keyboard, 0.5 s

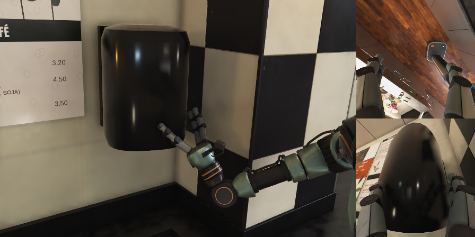R 14 281 939, -56 -75 35, 59 -6 81, 126, tips 0 -75 145, 12 74 147, -12 75 147. L -51 156 -151, 0 100 0, 18 0 98, 126, tips 0 75 145, 12 -74 147, -12 -74 147. Camera 1606, 1 28 96, 100 -4 0

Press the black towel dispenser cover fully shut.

R> d38 w15 e18
